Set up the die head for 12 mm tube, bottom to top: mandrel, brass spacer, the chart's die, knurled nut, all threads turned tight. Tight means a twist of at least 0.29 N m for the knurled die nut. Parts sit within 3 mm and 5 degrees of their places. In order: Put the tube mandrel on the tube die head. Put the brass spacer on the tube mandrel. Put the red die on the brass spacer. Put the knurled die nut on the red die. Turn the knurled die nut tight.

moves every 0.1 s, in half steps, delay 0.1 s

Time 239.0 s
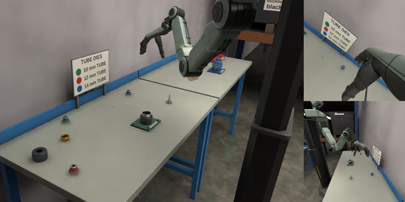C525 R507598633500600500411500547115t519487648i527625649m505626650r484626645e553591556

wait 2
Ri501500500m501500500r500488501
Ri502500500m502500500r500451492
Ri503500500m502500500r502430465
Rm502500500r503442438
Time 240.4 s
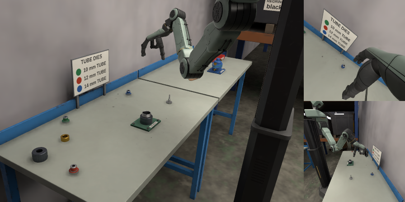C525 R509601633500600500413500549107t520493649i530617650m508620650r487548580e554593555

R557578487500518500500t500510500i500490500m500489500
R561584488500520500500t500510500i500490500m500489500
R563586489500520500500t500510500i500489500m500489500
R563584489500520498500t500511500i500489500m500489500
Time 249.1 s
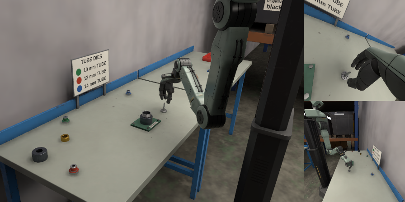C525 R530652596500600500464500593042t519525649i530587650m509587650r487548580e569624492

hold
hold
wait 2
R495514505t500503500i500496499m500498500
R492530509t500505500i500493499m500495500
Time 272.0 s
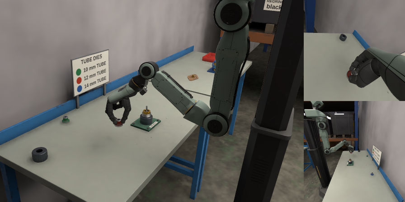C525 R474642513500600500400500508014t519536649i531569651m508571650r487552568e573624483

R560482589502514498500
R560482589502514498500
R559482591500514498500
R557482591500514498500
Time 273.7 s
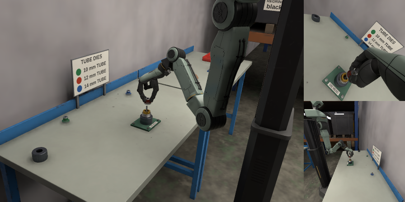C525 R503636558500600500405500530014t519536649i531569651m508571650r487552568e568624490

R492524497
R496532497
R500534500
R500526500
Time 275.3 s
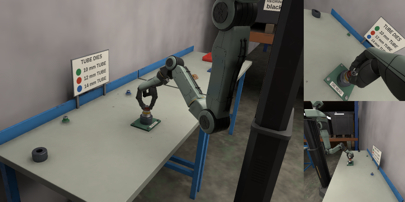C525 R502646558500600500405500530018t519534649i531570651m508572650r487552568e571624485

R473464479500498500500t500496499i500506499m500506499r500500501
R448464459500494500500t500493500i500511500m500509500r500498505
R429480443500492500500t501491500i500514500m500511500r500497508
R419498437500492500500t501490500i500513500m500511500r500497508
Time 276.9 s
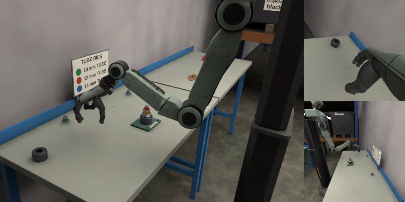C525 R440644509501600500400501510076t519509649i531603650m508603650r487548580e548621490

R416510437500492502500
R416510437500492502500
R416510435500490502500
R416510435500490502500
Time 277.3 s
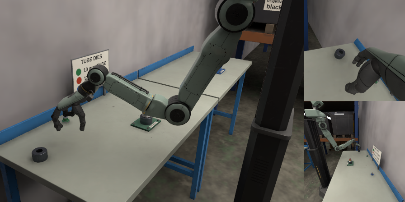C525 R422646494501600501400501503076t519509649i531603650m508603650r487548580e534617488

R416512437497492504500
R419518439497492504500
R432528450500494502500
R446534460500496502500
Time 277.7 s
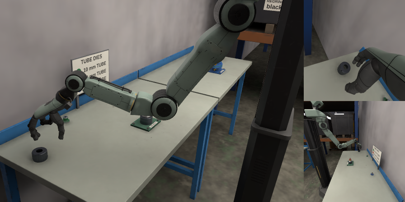C525 R404650480501600500400501497076t519509649i531603650m508603650r487548580e519610485

R468534476
R487528494500498502500
R498518502
hold
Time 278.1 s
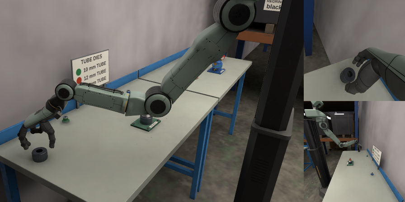C525 R398656475501600500400501495076t520509649i531603650m508603650r487548580e513606483

hold
hold
hold
hold
hold
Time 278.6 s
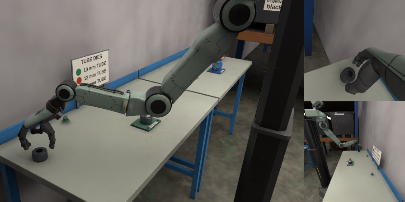C525 R398657475500600500400500495076t519509649i531603650m508603650r487548580e513606483

R498516498t500503500i500496500m500497500
R495534493t500505500i500494500m500495500
R497540495m500495500
R498532498t500504500i500495500m500495500
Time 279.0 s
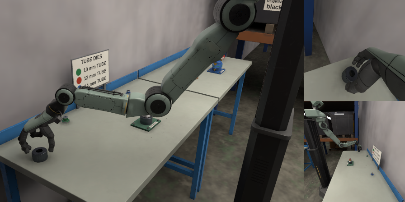C525 R397661475501600500400501495068t520512649i531599650m508600650r487548580e513606483

R500518500t500504500i500495500m500495500
Rt500504500i500495500m500495500
Rt500504500i500495500m500495500
Rt500504500i500495500m500495500
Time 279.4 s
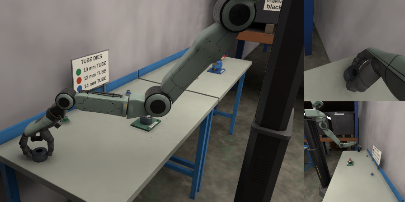C525 R397665475500600500400500495058t520516649i531593650m508594650r487548580e513606483

Rt500504500i500495500m500495500
Rt500499500i499500500m500495500
Rt500504500i499499500m500499500
Rt500511499i499495500m500497499r500500497
Rt501519497i499492499m500494498r500500496
Rt501518497i500491499m500492498
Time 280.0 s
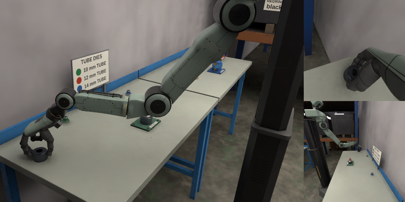C525 R397665475500600500400500495052t520518649i530590650m508590650r487548579e513606483

Rt501519497i499489498m500490498r500500497
Rr500500497
Rt501519497r500500497
R500492500i499490498r500501497e500492500
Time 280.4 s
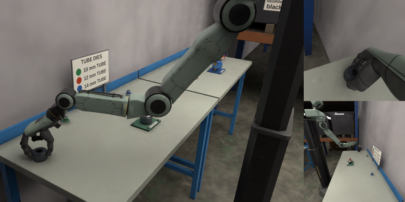C525 R397665475500600500400500495050t520520649i531589650m508589650r487549574e513606483

R500476500r500501497e502476500
R500458500e500462500
R500446500r500501497e500458500
R500446500e500460500
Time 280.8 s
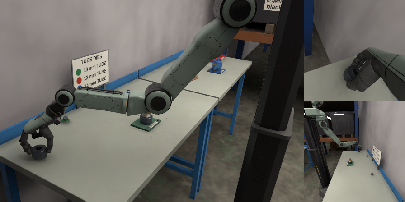C525 R397660475500600500400500495050t520520649i531589650m508589650r487550571e513602483

R500452500e500462500
R500460500r500502499e502462500
R500462500e502462500
R500464500e500462500
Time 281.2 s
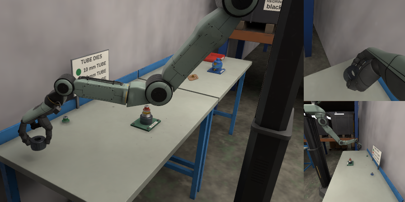C525 R397650475500600500400500495050t520520649i531589650m508589650r487551568e513593483

R500474500e500462500
Re502478500
hold
hold
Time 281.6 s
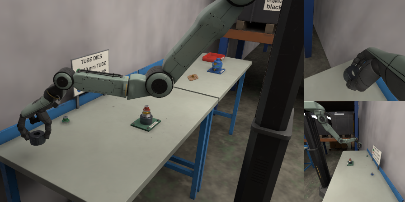C525 R397645475500600500400500495050t520520649i531589650m508589650r487552568e513586483

hold
hold
R514494511500498500500
R530492524500496500500
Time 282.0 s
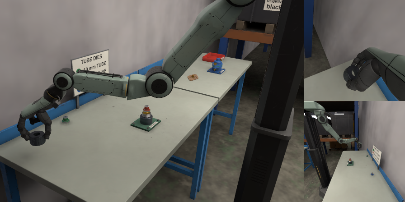C525 R397645475500600500400500495050t520520649i531589650m508589650r487552568e513586483

R554492540500494500500
R572490555500492500500
R583490563500490500500
R586488568500488500500
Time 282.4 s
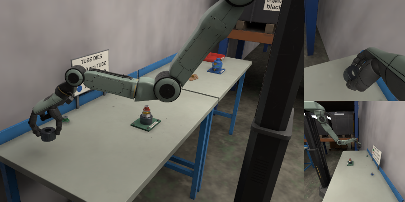C525 R408644483500600500400500490050t520520649i531589650m508589650r487552568e523592486

R586488568498488500500
R586490568498488498500
R588490568500488498500
R588490568500488498500
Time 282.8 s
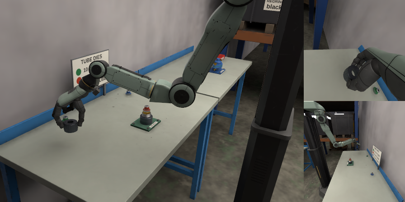C525 R426641498499600500402499482050t520520649i531589650m508589650r487552568e539599491

R588490568500488498500
R588490568500488498500
R586490568500490498500
R586490568500490498500
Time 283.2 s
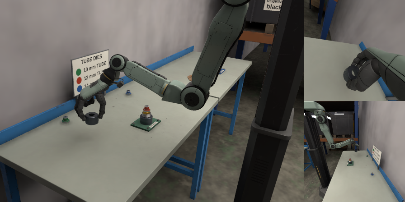C525 R445639512499600500404499473050t520520649i531589650m508589650r487552568e551602492

R586490568501488496500
R588490568501488496500
R585488570500488498500
R586490568500488498500
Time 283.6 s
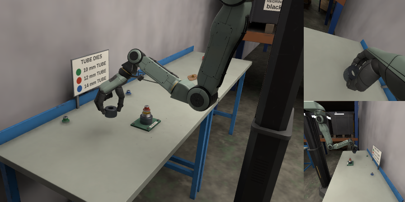C525 R464637527499600500406499465050t520519649i531589650m508589650r487552568e558603493

R586490568500490498500
R588490568499490496500
R588490568499488496500
R586492568500488498500
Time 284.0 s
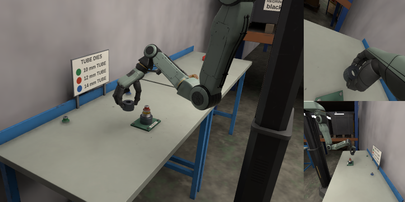C525 R483635542499600500410499457050t520519649i531589650m508589650r487552568e561603496

R577496562500490498500
R566500554500492498500
R546506536501494496500
R527510521501496496500
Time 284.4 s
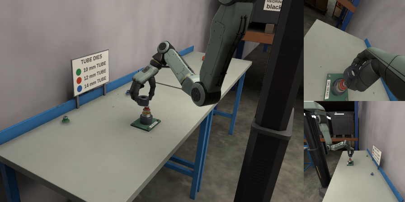C525 R500634555498600500413498450050t520519649i531589650m508589650r487552568e562602502

R510506510
hold
hold
hold
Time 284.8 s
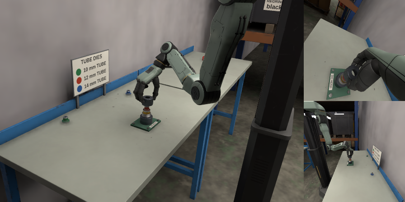C525 R503636558500600500414500449050t520519649i531589650m508589650r487552568e562602503

hold
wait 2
R498510500500492500500
R498522500500486500500
R498532500500484500500
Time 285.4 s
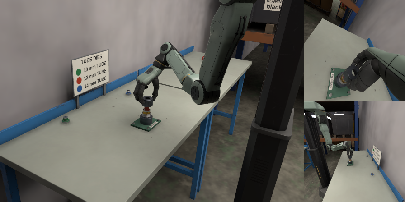C525 R503638558500600500416500445050t520519649i531589650m508589650r487552568e562602504

R500538500500484500500
R500534500500484500500
R500524500500484500500
R500516500500486500500
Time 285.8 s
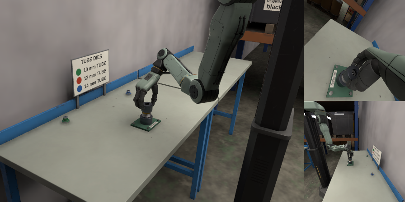C525 R503646558500600500423500436050t520519649i531589650m508589650r487552568e561601506

R500514500500486500500
R500512500500484500500i500490499m499490497
R500508500500484500500
R500504500
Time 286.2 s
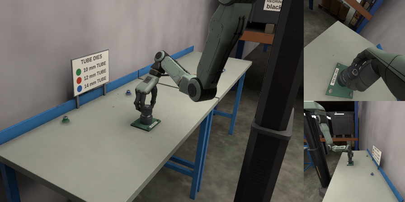C525 R503649558500600500432500427050t520520649i531589650m508589650r487552568e559601508

hold
hold
R500502500500516500500
R500502500500534500500
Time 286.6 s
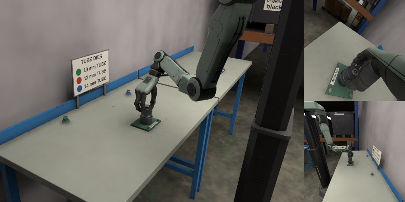C525 R503649558500600500432500427050t520519649i532589650m507589650r487552568e558600509

R500502500502554500500
R500502500502570500500
R500502500500578500500
R500502500500580500500
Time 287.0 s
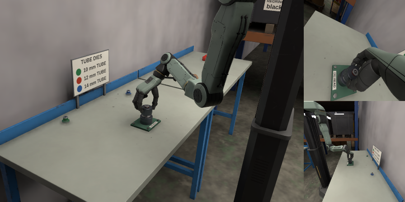C525 R503649558500600500407500462050t519519649i532589650m507589650r487552568e564603500

R502502500502580500500
R502502500502578500500
R502502500502574500500
R502502500502568500500
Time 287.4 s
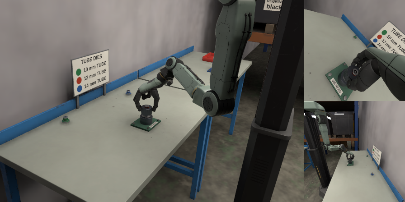C525 R503649558500600499402500520050t519520649i532589650m507589650r487552568e571604484

R502502500502562500500
R502502500502558500500
R502502500500554500500
R502502500500552500500
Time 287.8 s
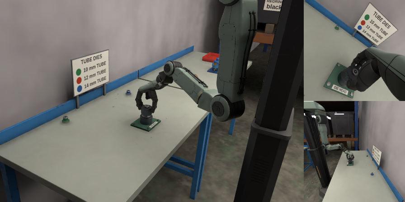C525 R503649559500600500421500561050t519520649i532589650m507589650r487552568e577604474

R502502500502552498500
R502502498502554498500
R502502498500554500500
R502502500500554500500
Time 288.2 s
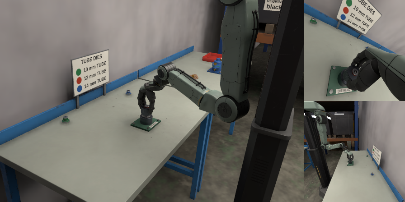C525 R503649559499600500451500587050t519520649i532589650m508589650r487552568e581603473

R502502500500554498500
R502502498500556498500
R502502498500562498500
R502502498498566500500
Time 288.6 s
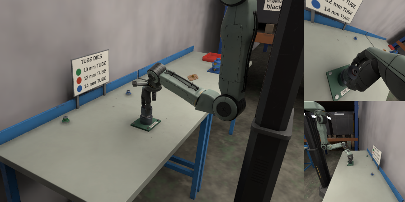C525 R503649559499600500492500600050t520520649i532589651m508589650r487552568e580604477

R502502498498572500500
R502502498500576498500
R500502498500578498500
R500500498498574500500
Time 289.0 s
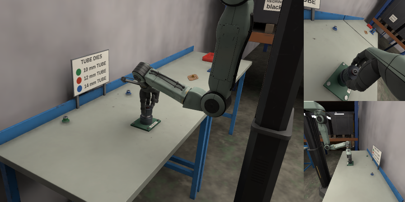C525 R503650559499600501546499589050t520520649i532589651m508589650r487552568e569604485

R500500498498560500500
R500500498498544498500t501519497i498490497
R500500498498522498500
hold
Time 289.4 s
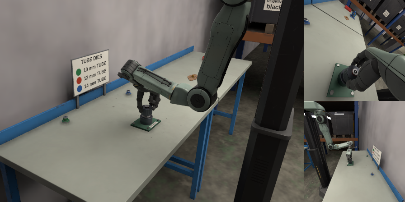C525 R503650558500600500577500563050t520520649i532589650m507589650r487552568e557603492

hold
R500502498t500512498i499493499m500494498
R500502498500498500500t500503500i500498500m500499500
R500502498500494500500t500499500i500501500m500501500
R500502498500490500500
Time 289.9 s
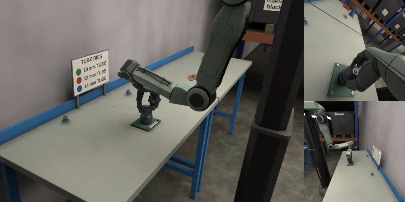C525 R503650558500600500578500563052t521519649i532590650m508589650r487552568e556603493

R500500500500480500500t499499500i500501500m500501500
R500500502500466500500m500501500
R500500502500446502500t500496500i500503500m500504500
R500500500500430502500t500496500i499505500m500506500r500498504
